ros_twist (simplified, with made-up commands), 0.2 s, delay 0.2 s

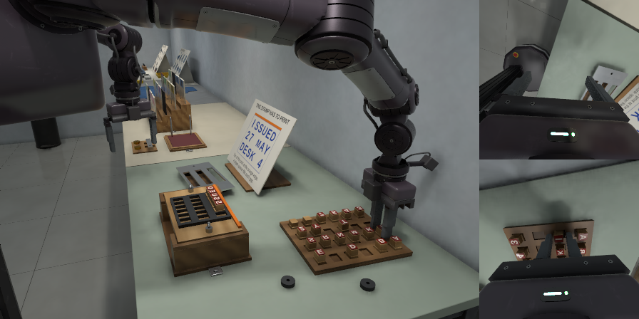R 577 -378 790, 0 0 -100, -46 -89 0, 28. L 330 256 891, 0 0 -100, 99 -13 0, 110. Base. Camera -87 -661 1203, 63 69 -36, 74 -67 -1

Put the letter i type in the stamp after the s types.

right_twist: {linear: {x: -0.002, y: 0.000, z: 0.000}, angular: {x: 0.00, y: 0.00, z: 0.00}}
right_gripper: {position: 0.000}
left_twist: {linear: {x: 0.000, y: 0.000, z: 0.000}, angular: {x: 0.00, y: 0.00, z: 0.00}}
left_gripper: {position: 0.110}
cmd_vel: {linear: {x: 0.000, y: 0.000}, angular: {z: 0.00}}
